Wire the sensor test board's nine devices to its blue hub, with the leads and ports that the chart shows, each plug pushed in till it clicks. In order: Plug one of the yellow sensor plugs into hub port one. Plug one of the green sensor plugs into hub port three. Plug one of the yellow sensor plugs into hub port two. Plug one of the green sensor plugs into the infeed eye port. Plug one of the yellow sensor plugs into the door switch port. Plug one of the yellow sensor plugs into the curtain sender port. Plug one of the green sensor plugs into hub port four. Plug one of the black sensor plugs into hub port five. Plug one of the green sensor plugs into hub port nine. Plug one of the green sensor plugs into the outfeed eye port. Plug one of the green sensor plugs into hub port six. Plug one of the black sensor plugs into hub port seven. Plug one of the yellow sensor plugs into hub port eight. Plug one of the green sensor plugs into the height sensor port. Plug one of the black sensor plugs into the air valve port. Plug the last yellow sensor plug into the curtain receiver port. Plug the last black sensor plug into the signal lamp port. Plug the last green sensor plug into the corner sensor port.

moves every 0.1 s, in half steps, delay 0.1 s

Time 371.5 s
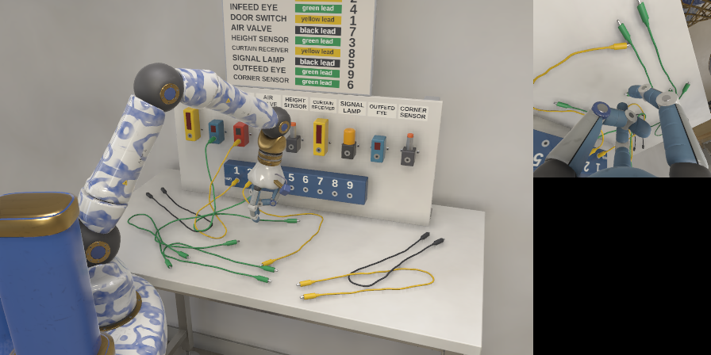C524 R495662557484599500402484492028t500528602i516509646m484510646e449563510

R518562459501430494500
R515552464501440494500e523510486
R511538476501456496500e522508480
R505524483503472496500e521506475
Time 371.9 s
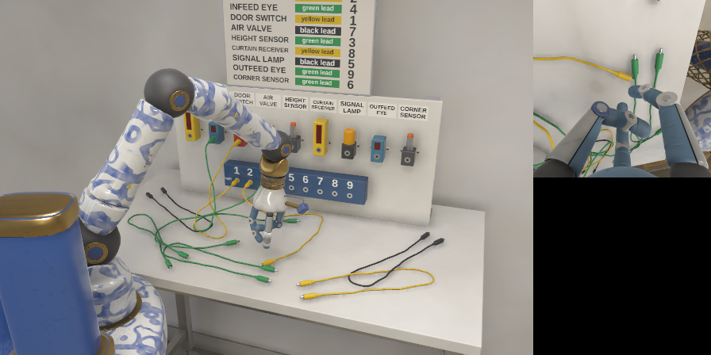C524 R499674549490599494416488447028t500528602i516509646m484510646e454566508

R503510493e514502482
R500502498500496498500
hold
hold
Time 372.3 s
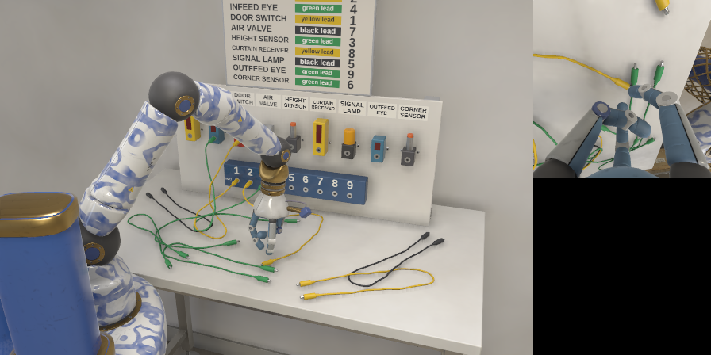C524 R500676547492599494421490440028t500528602i516509646m484510646e457566505

hold
hold
hold
R507510505500496502500
R514520511500490502500e528520501
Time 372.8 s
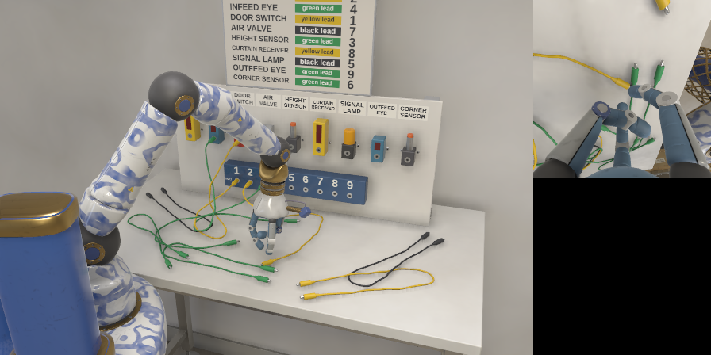C524 R500676547492599494421490440028t500528602i516509646m484510646e457566505

R518534514500486500500e539528499
R518540512500486498500e540532502
R511534508e530526502
R506522503500496500500e518516499
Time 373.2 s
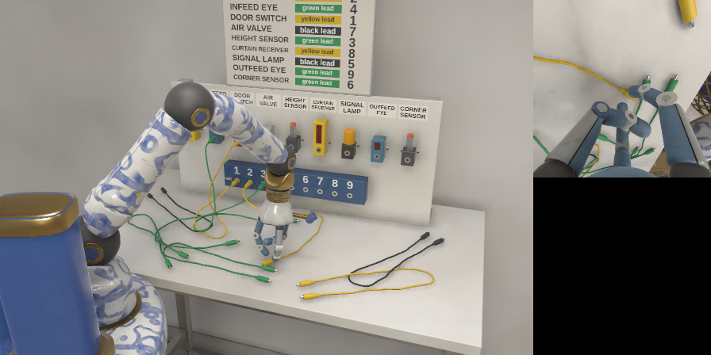C524 R503684550492599493427489433028t500528602i516509646m484510646e464572506

R500510500e509506498
Re504502499
hold
hold
R500500500
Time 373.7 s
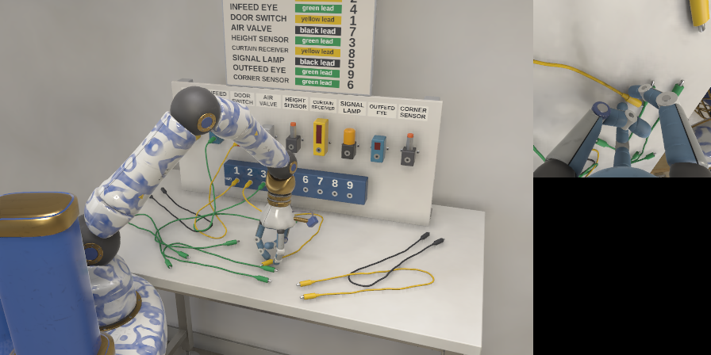C524 R503686550492599493427489432028t500528602i516509646m484510646e466574505

R500502500
R500504500e507506493
R500504500e512508490
R500504500e510506490
R500504500e510506492
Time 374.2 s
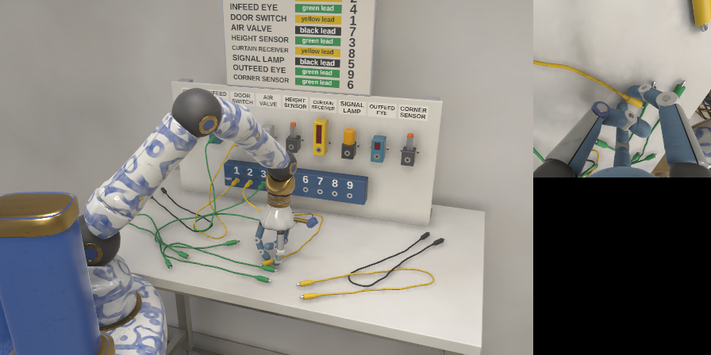C524 R503686550492599493427489432028t500528602i516509646m484510646e467575504

R500506500e510506492
R500500500
Ri501500501m500499501
hold
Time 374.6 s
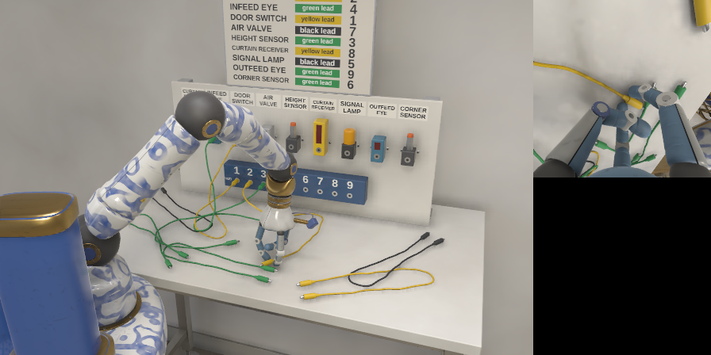C524 R503687550492599493427489432028t500528602i516509646m484510646e469575503

Rm499499501
hold
Ri502501501m498499500
Rm497499500
R500500500
R500498500498502498500i502502501
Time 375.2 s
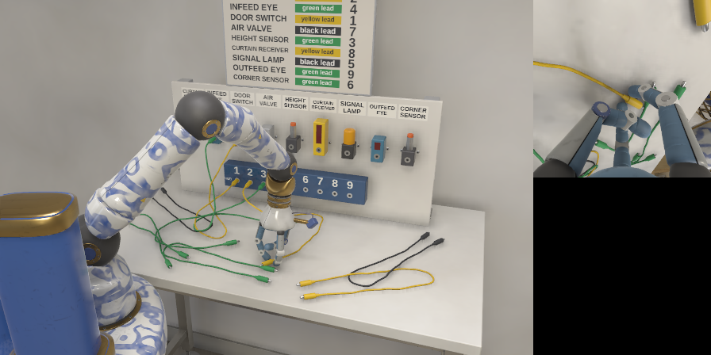C524 R503687550492599493427489432028t500528602i516509647m483509647e469575503

Rm500501500
Ri501501500m501501500
Ri499499499m502501500
hold
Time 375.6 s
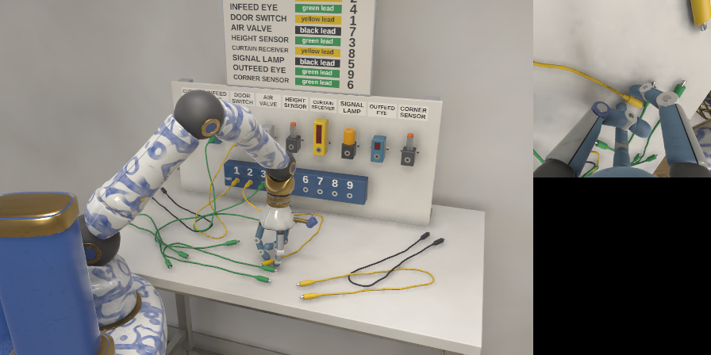C524 R503686550493599492427489433030t500528602i518511648m482509647e468575503

hold
hold
R500498500502498500500e506504491
hold
hold
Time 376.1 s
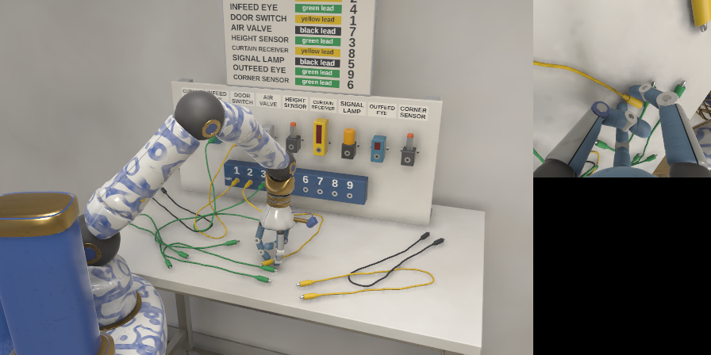C524 R503686550493599493427490432029t500528602i517510647m483510647e469575502

hold
hold
Ri493496500m508496500
R500500500i485491492m515492492
Ri485491492m515491492
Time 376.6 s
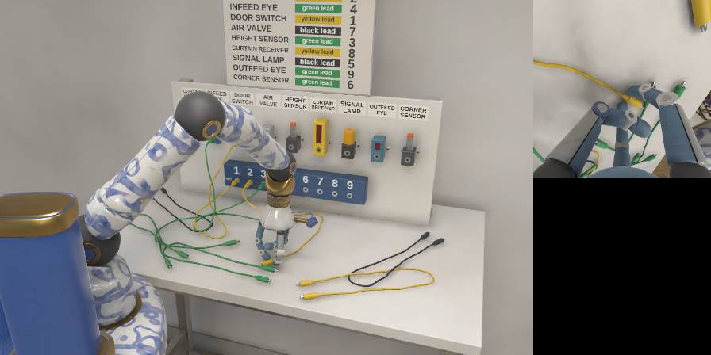C524 R503686550492599493427490432027t500528602i516509647m484509647e469575502

Ri486492491m514491491
Ri485494490m514493490
Rm515495490
Rt500500499i486498492m514498492
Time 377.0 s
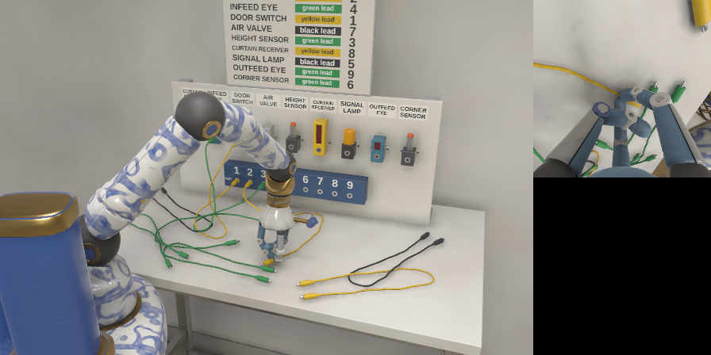C524 R503686550492599493427490432013t500528602i508501642m493500642e469575502

Rt500500497m514500492
hold
Rt500499499
hold
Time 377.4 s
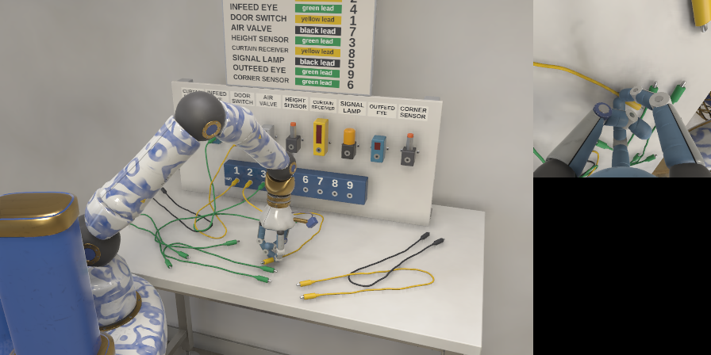C524 R503686550492599493427490432013t500528599i508500642m493499642e469575502

hold
R500492500
R498480502500502500500e500496490
R493466507500508500500e497492485
R486456512500514500500e485484491
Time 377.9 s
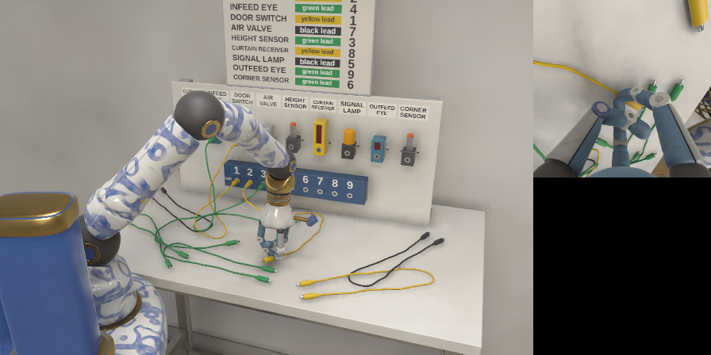C524 R503684550492599493427490433012t500527600i507500642m493499642e469575501

R469448525500528500500e469474502
R450444537500544500500e459468511
R436446547500556500500
R425448553500566500500
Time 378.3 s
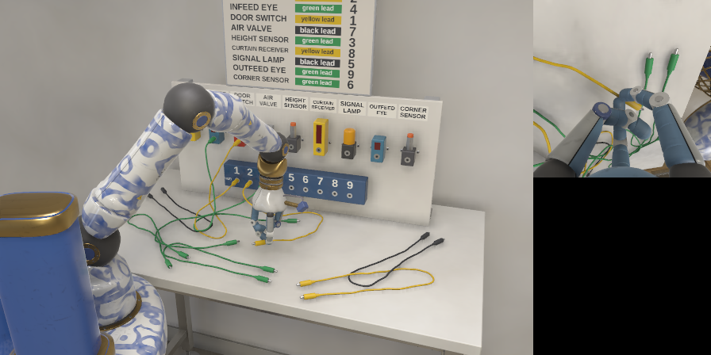C524 R497674555492600495415490448012t500527600i507500642m493499642e463570500

R418450556500570500500
R416448557500570500500
R414448559500570500500
R412448559500570500500
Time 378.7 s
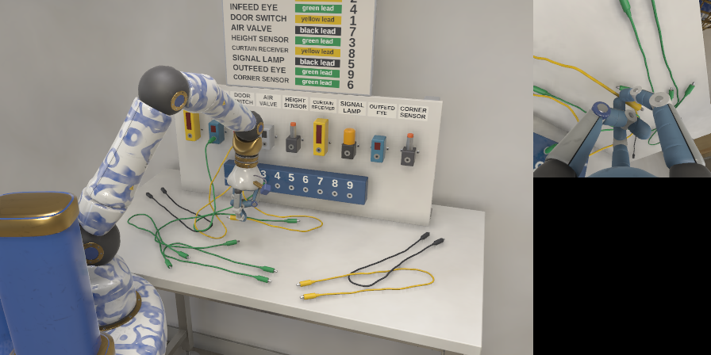C524 R481663567491600500401491494012t500527600i507500642m493499642e451562505

R413448561500570500500
R415448563500570500500
R416450566500570500500
R418450568500570500500
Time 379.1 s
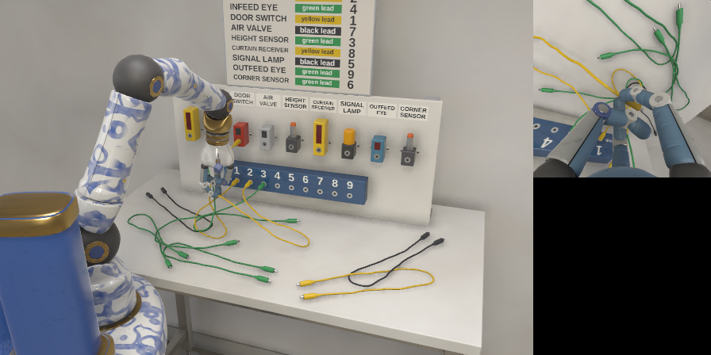C524 R465653579492600504408491538012t500527600i507500642m493499642e439558508

R422452571500570500500
R425454573500572500500
R428456578500572500500
R433458583500570500500
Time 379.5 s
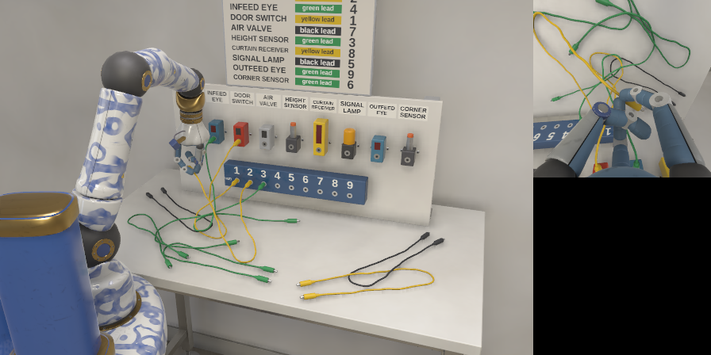C524 R446642595496600507443492582012t500527600i507500642m493499642e432558514

R439462588500570500500
R444466591500570500500
R455474589500564498500
R468486585502554498500
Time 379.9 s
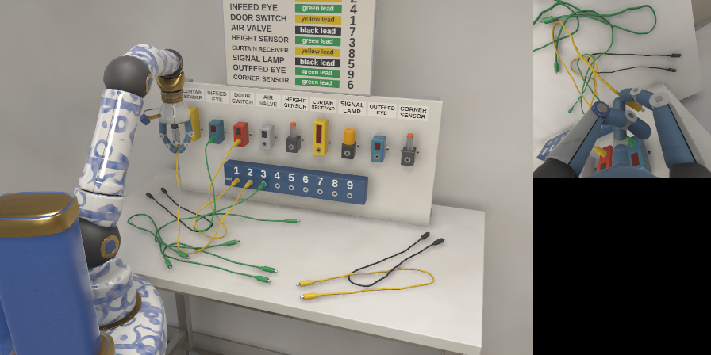C524 R433634614499600507490493599012t500527600i507500642m493499642e429564528

R482498572502540500500
R493508558502526500500
R501512539
R502510521
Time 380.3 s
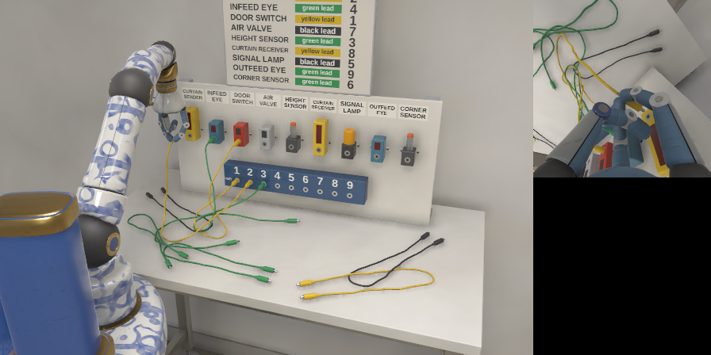C524 R428632629501600506521494598012t500527600i507500642m493499642e426574543

R505506507
hold
hold
hold
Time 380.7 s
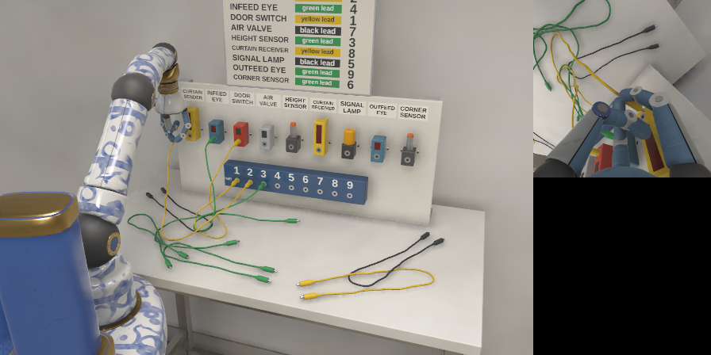C524 R429634632501600507522493597012t500527600i507500642m493499642e426576546

hold
R500500500500502500500
hold
hold
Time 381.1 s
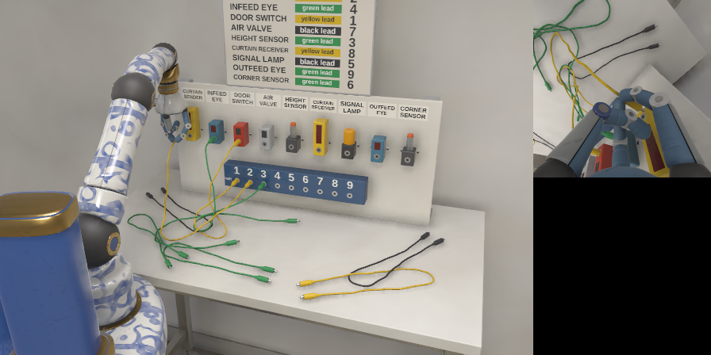C524 R429634632501600507522493597012t500527600i507500642m493499642e426576546

R509504504500504500500
R519508508500510500500
R522510510500512500500
R519508508500510500500
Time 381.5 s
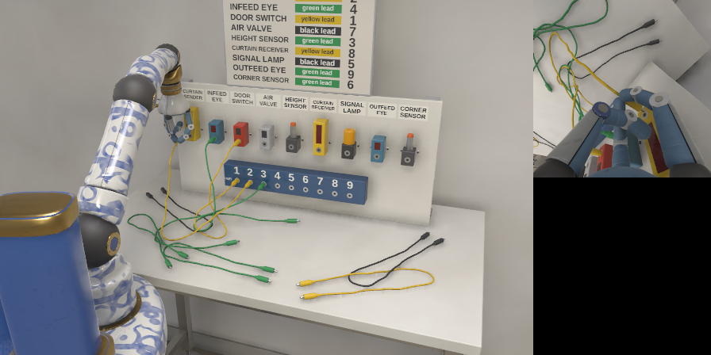C524 R431635633502600507527493596012t500527600i507500642m493499642e426577547

R513506507
R509506506
R507504507
R505504505
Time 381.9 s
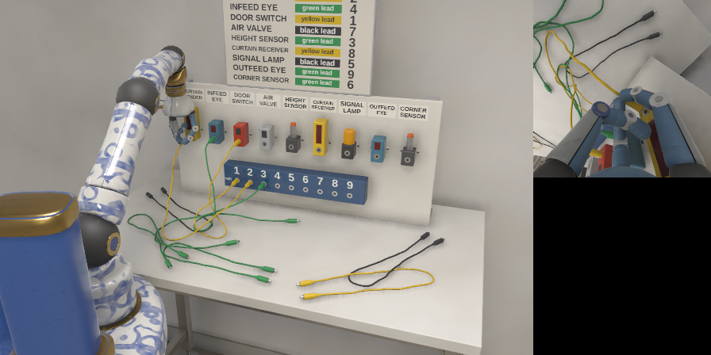C524 R434637634502600507530493595012t500527600i507500642m493499642e427580549

R503500505504500499500
R503496507509500496500
R503492507515500495500
R501490506519500495500
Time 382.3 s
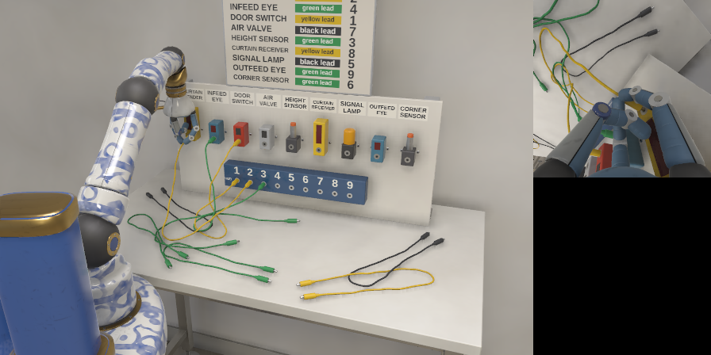C524 R434637635504599510530489595012t500527600i507499641m493498641e427579548

R501492504515500497500
hold
hold
hold
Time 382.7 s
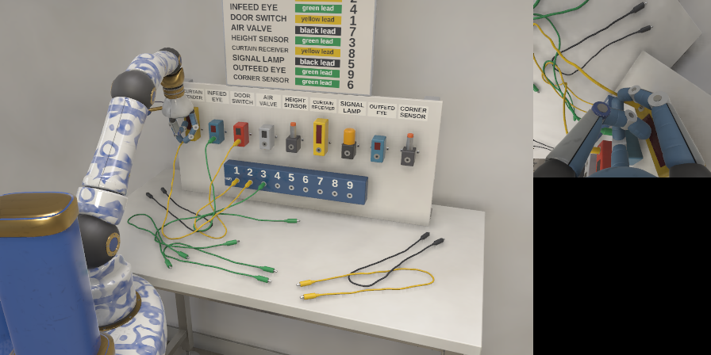C524 R434636636505598518530481594013t500527600i507497641m493497641e427574543

R503492507515500495500
R504490509526500493500
R506490509520500494500
R508494514t500500499
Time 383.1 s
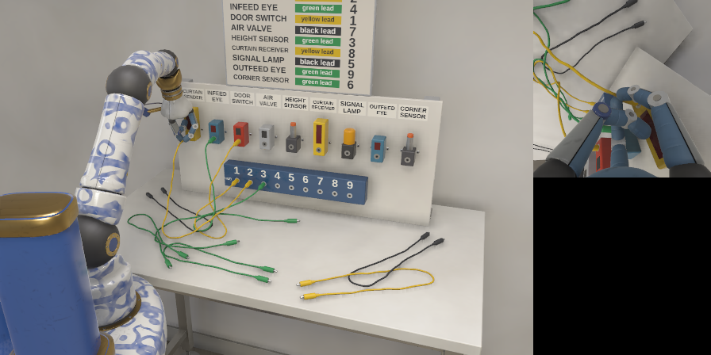C524 R435635636509596528529471591014t500527600i508496640m493495640e426570539

R505498519
R505498517i486506495m514506495
Rm514508495
Rt500501501
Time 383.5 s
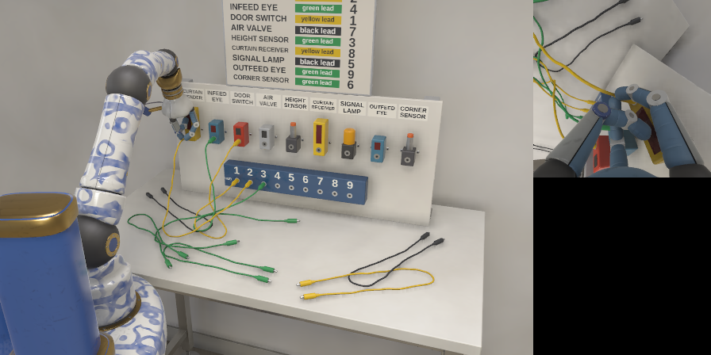C524 R435634638509595528529470591016t500527599i508493640m492493640e426570539

Rt500501502
hold
R503498505
R499498496
R496498487
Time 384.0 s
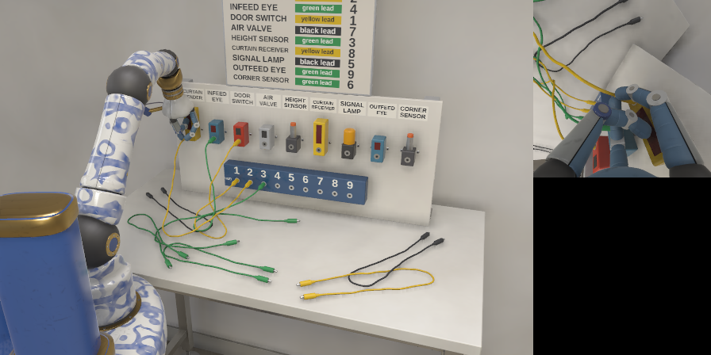C524 R435635638509595528529470591016t500528601i508493640m492493640e426570539

R496498489
R499498494
hold
hold
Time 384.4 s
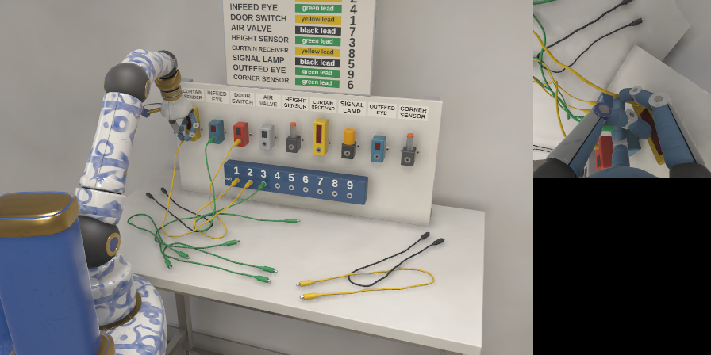C524 R435635636509595529529470591013t500528601i508500642m492500642e426568537

R500498500i506504501m494504501
Ri507504499m493504499
Rt500500501
Ri508505501m492505501
Rt500500501i506506504m494506504
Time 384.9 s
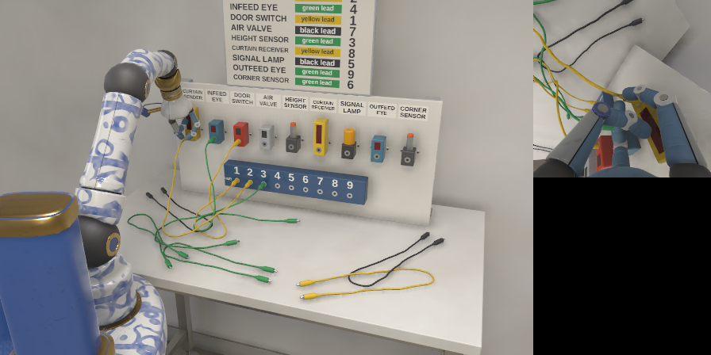C524 R435634636509595529529469591020t500528601i513503641m487503641e426568537

Rt500499498i503505504m498505504
Ri500503503m500503503
Ri499501502m501502502
hold
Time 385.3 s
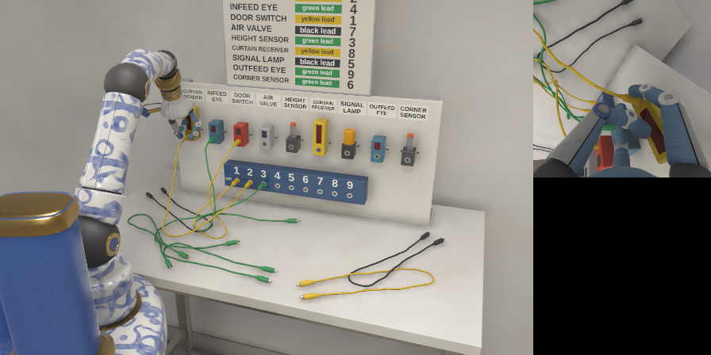C524 R435634636509595529529469591028t500528600i517509645m483509645e426568537

hold
R499494496
R498488489t500501501
R504476480t500501501
R513464472t500501502
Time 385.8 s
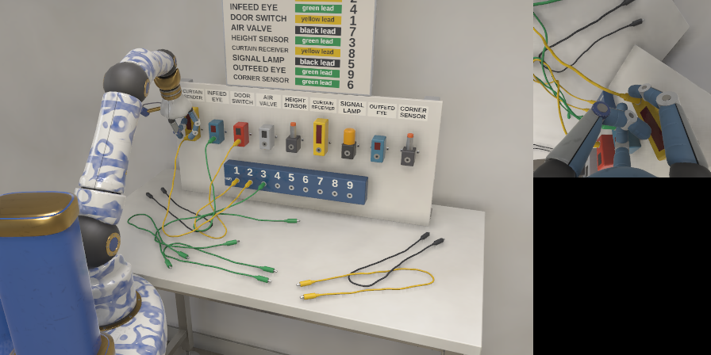C524 R435633635509595529529469591028t500528600i517509646m483510646e425568536

R535456464
R561456459
R587462457
R604474455
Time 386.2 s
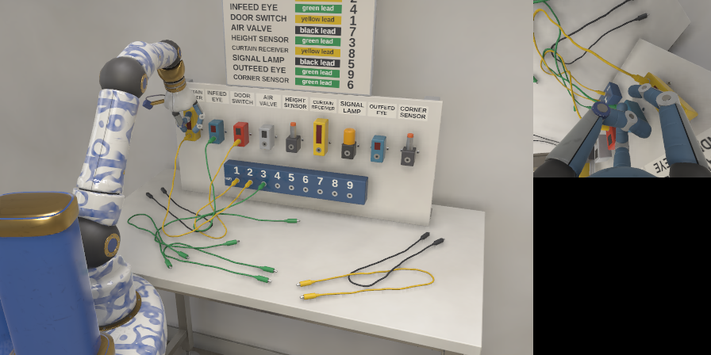C524 R441625628510595530529469591029t500529602i517509646m483510646e427563529

R614490454
R616508455500500500500
R614524456500498500500e545504478
R612538458502496500500
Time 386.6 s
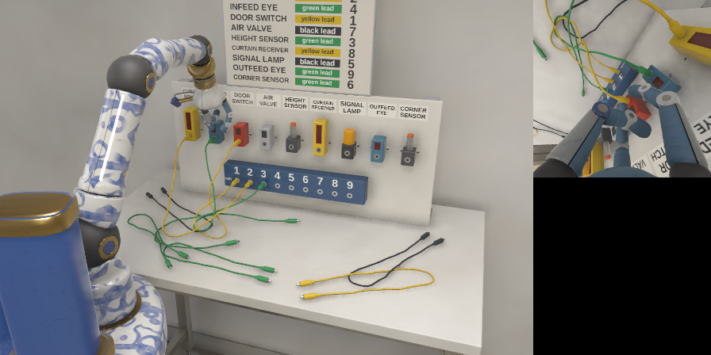C524 R464623619509595530528469591029t500529602i517509646m483510646e433562523

R607554461502494500500
R602566464502492498500
R595578469504488499500
R590588474506486499500
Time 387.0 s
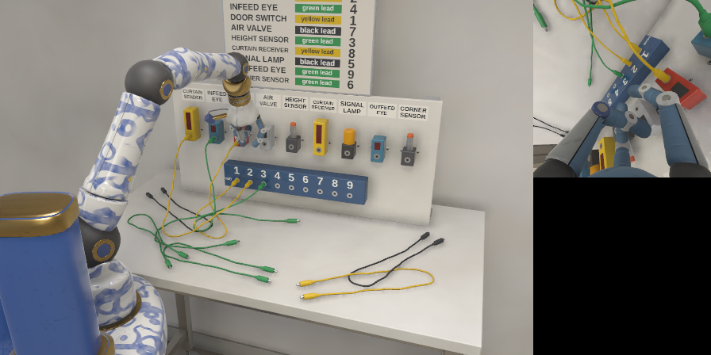C524 R487633610508595531524468591029t500529602i517509646m483510646e443564519

R581596481509484498500
R574602485509484498500
R563606491509482498500
R553608498509482498500
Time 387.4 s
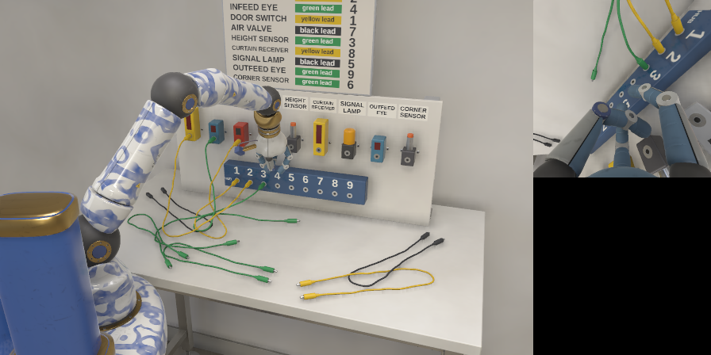C524 R505653606505593537514463592029t500529602i517509646m483510646e456571519

R540604502506484499500
R528594503506488499500
R516578503504492499500
R506560501
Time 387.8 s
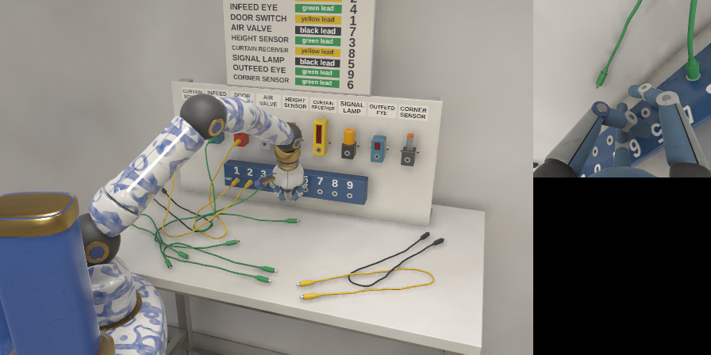C524 R514675606501591541503459591029t500529602i517509646m483510646e469583520

R500538500
R498522500
R500510500
R500504500
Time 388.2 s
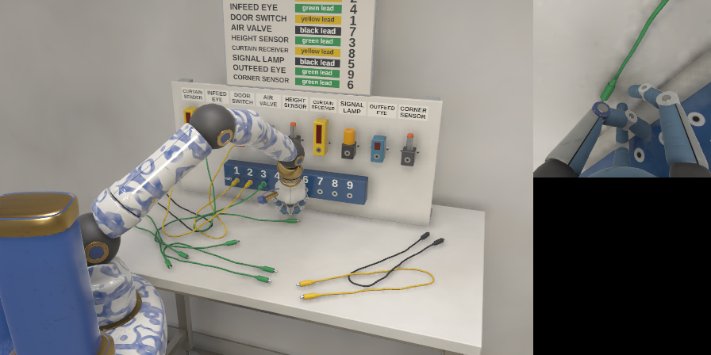C524 R515684606501591542502458591029t500529602i517509646m483510646e472588521

hold
hold
hold
R500502500
R500506500
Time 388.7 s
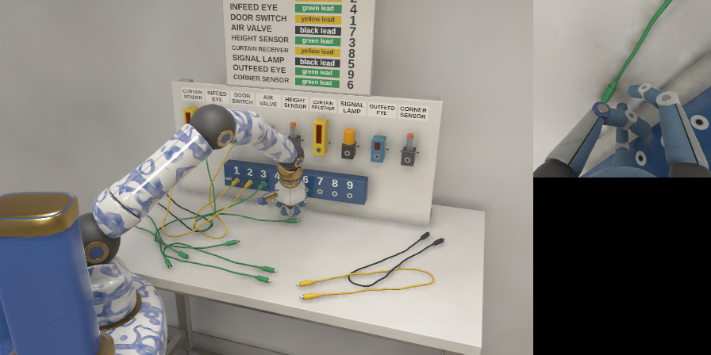C524 R515685606501591542502458591029t500529602i517509646m483510646e472588522

R500508500
R500508500
R500508500
R500508500
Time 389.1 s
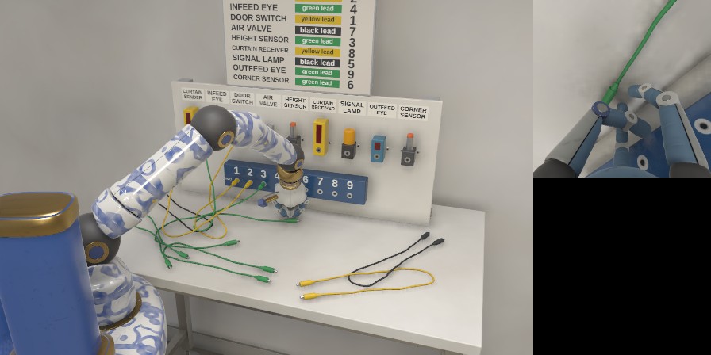C524 R515686606501591542502458591029t500529602i517509646m483510646e473589522

R500508502
R500508500
R500500500i500501501
Rm501499501
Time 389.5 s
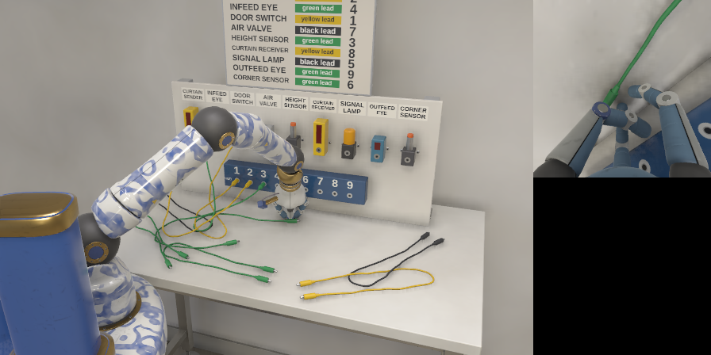C524 R515687606501591542502458591029t500529602i517509646m483510646e473589522

Ri500501502
hold
Rm501499500
Ri500499499m501499499
R500502498
